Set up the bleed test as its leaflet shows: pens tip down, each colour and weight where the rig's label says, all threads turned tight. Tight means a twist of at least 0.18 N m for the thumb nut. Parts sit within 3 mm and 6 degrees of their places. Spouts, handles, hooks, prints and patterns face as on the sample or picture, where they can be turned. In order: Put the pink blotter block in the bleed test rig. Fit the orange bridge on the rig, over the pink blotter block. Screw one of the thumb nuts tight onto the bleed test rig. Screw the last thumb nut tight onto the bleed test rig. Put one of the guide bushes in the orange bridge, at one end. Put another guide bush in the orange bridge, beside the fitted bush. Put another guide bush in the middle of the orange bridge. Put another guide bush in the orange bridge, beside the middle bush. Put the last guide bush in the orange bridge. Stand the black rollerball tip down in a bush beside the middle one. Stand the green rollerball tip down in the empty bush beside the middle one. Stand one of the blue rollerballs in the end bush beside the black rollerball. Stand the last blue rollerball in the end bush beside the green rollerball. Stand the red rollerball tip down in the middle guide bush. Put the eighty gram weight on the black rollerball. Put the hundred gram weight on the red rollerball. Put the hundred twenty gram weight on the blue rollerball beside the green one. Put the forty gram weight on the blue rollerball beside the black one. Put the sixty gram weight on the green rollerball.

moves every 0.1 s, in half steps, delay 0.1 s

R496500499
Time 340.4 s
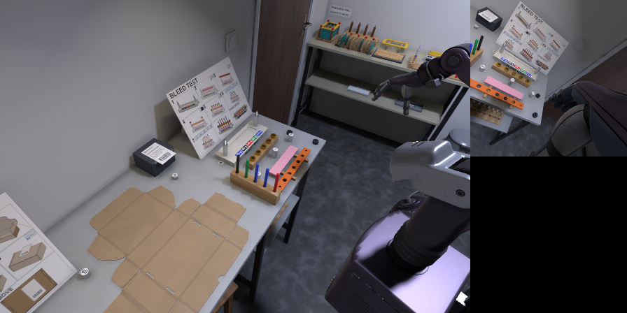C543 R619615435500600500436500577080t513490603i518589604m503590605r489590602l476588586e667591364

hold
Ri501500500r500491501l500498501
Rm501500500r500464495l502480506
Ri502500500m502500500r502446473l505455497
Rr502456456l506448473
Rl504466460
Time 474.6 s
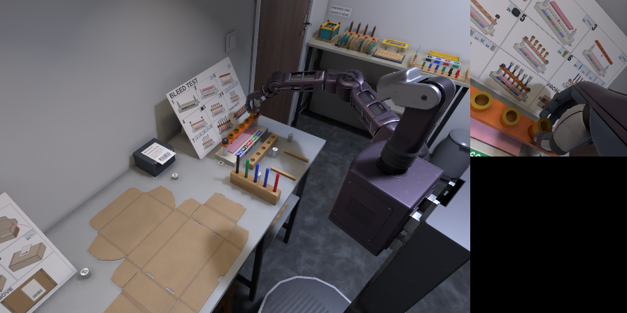C543 R523679514499600499427500569016t513525604i520554605m505554605r491536547l482535543e600620470

R501516496t500503500i500499500m500499500
Rt500499500i500501500m500501500
Rt500497500i500503500m500503500
Rt500495500i500505500m500505500
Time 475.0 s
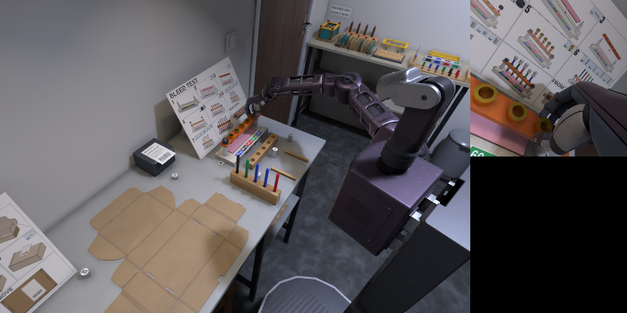C543 R523683514499600499427500569018t512524605i520555605m505555606r491536547l482535543e600622471

Rt500494500i500506500m500506500r500500503l501498502
Ri500504500r500499503l501498503
Rm501502500r500498506l500499504
Rr500500504l500499503
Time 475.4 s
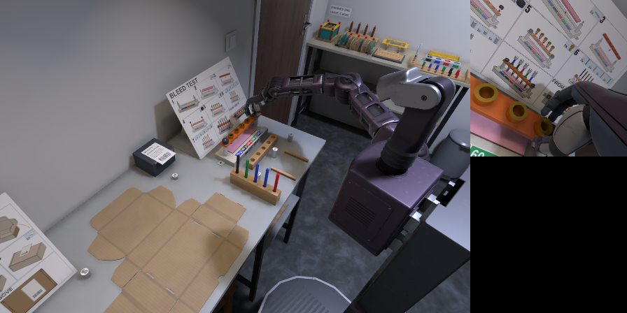C543 R523683514499600499427500569030t512519605i520561605m505561605r491535549l482533545e600622471

Rr500500503
Rr500500502l500500501
Rr500500502l501500501
Rl501500501
Rr500500501l501500501
Rl500500501
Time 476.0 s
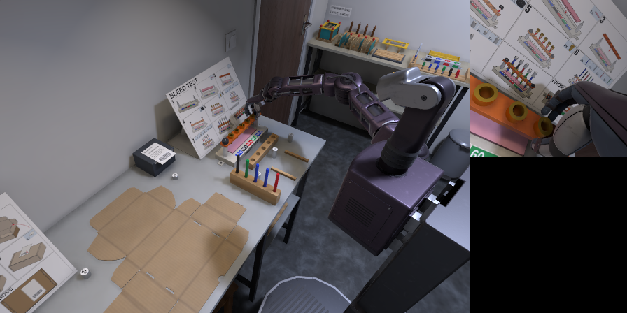C543 R523683514499600499427500569031t512517605i520561605m506562605r491534555l482533549e600622471

Rl500500501
R499492496l500500501
R499480496
R497466485t501506500i500495500m500494500
R493456464500498500500
R486458434500496500500t500502500i500497500m500497500
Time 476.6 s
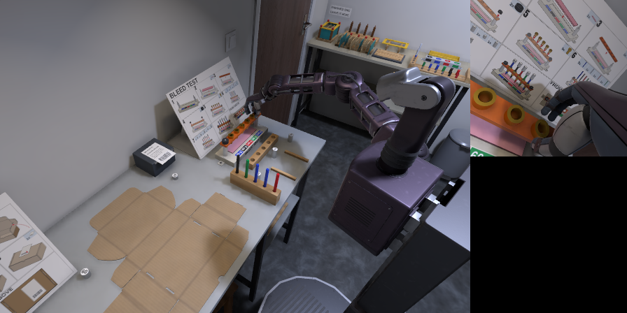C543 R523680513499600499427500569029t512518605i520560605m506561606r491534555l482533550e601620470

R481470409500494500500t500505499i499497500m500497499e507456493
R478482392500492500500t500499500i500499500m500499500
R473484385500492500500t500504499i500498499m500497499
R473484385500492498500t500499500i501500500m499500500
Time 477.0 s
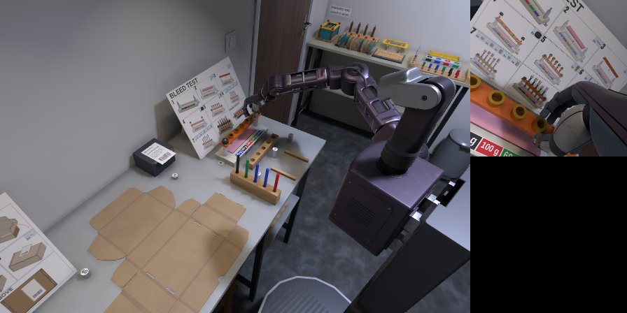C543 R520673497499600500425499566019t513524604i520556605m506556605r491534555l482533550e602612469

R475486385500492498500
R475486385498492498500i500501500m500501500
R475486387498492500500
R475486385500492500500e460472476
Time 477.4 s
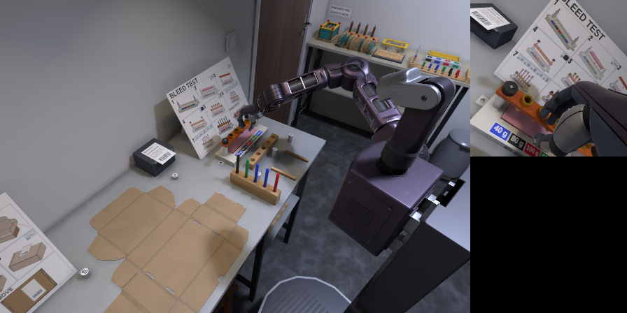C543 R515670475499600500421500562020t513523604i520556605m505555605r491534555l482533550e598606467

R475486387500492500500
R476486390500494498500
R477486396500494498500
R482490415500494500500
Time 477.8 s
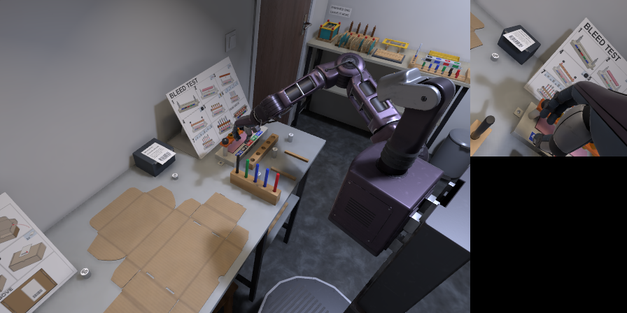C543 R510668452500600500418500558020t513523604i520556605m505555605r491534555l482533550e589601461

R487494440
R494496468500498500500
hold
R499498496
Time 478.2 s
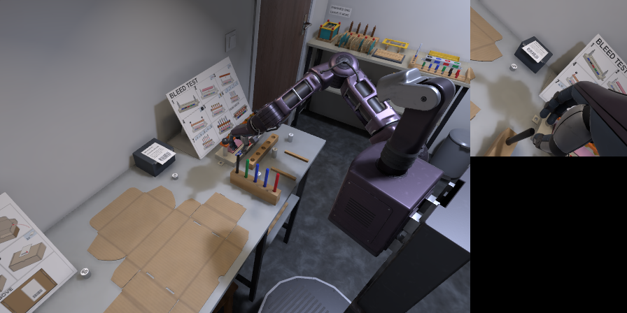C543 R507666439500600500417500556020t513523604i520556605m505555605r491534555l482533550e583599457

hold
hold
R501510496
R501520496
R501534496
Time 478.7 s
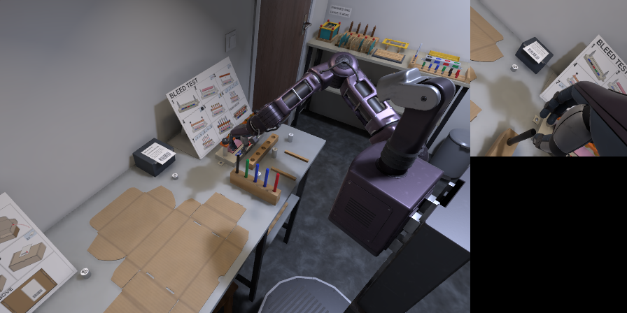C543 R507667439500600500417500555020t513523604i520556605m505555605r491534555l482533550e583600457

R501542496t500504500i500497500m500496500
R501540496
R501528496t500504500i500497500m500496500
R498514498t500504500i500496500m500496500
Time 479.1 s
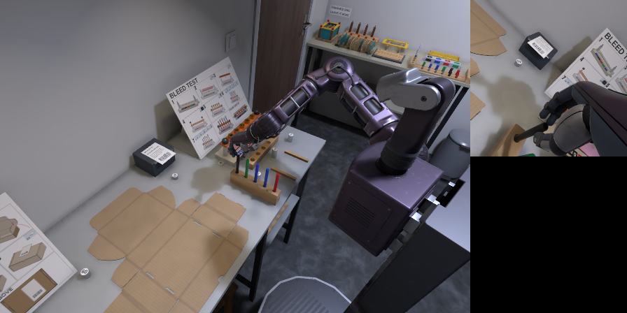C543 R507674439500600500417500555015t513525604i520554605m505553605r491534555l482533550e581604458

Rm500496500
Rt500504500i500496500m500496500
Rt500504500i500496500m500495500
Rt500502500i500496500m500495500
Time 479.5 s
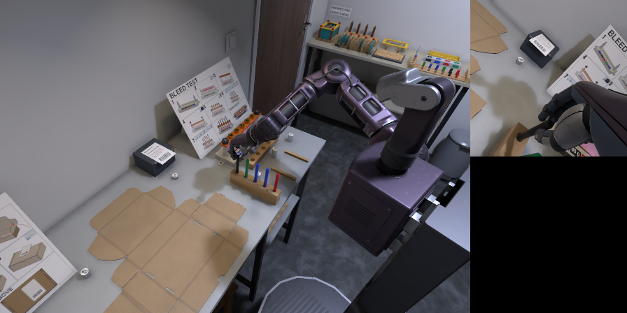C543 R507676439500600500417500555008t513529604i520550605m505549605r491534555l482533550e580605458

Rt500499500i500496500m500501500
Ri500495500
Rt500502499i500498500m500499499
Rt500508498i499499499m500495499
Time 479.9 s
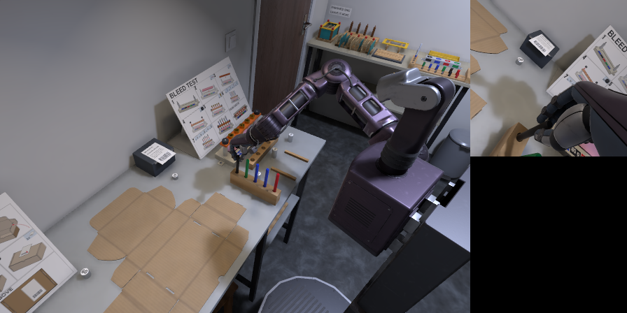C543 R507676439500600500417500555006t513528605i521546605m506548605r491534555l482533550e580605458

Ri499501499r500500498l500501498
Rt500506498i499500499l501500498
R501492496t500505499r500500498
R501480496r500500498l500500498
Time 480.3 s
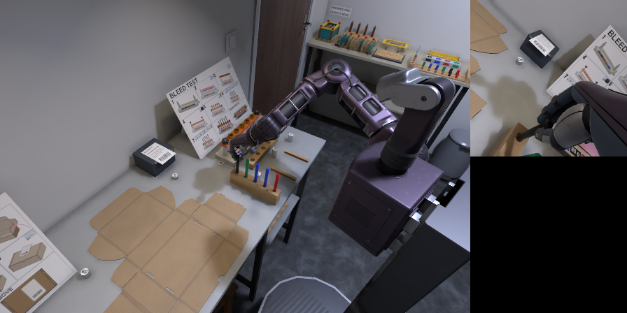C543 R507676439500600500417500555004t513530604i520547605m506547606r491534554l482533548e580605458

R500456498
R500428498e516454489
R500408500e525442486
R501400504
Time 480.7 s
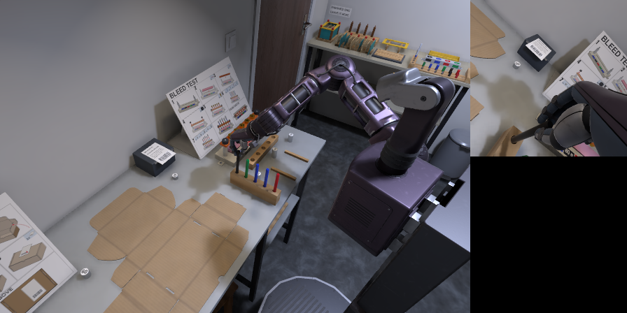C543 R507668439500600500417500555004t513530605i520547605m506547606r491534552l482533547e582600457

R505414527
R509440559
R514464588
R517476603
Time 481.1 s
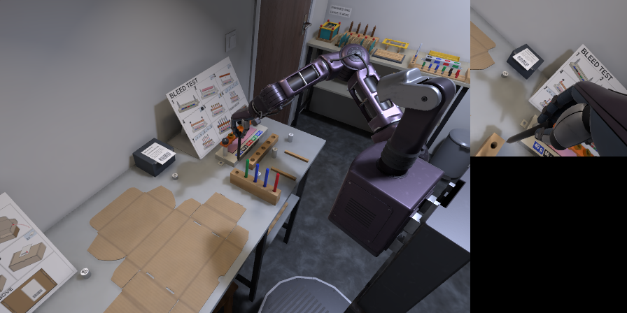C543 R508651445500600500417500555004t513530605i520547605m506547606r492534552l482533546e589593457

R518482609
R518482609t500506498m499495497r500501499
R517482601500500500500l501501499
R515484590r500501498
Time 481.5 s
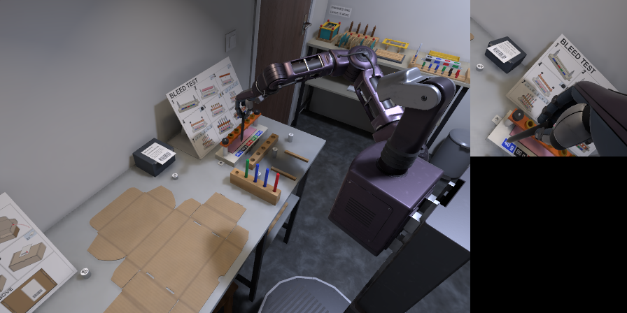C543 R511647467500600500417500555004t513530605i520547605m506547606r492534552l482533546e598597463

R511496569
R507510538
R502516513
hold
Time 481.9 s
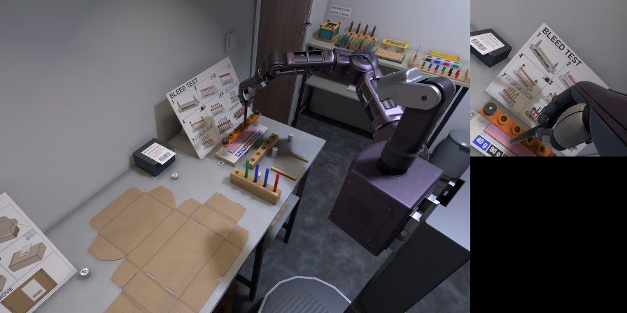C543 R514646482500600499417500555004t513530605i520547605m505546605r492535550l482534545e601601465

hold
hold
R489498506
R475500514500500498500
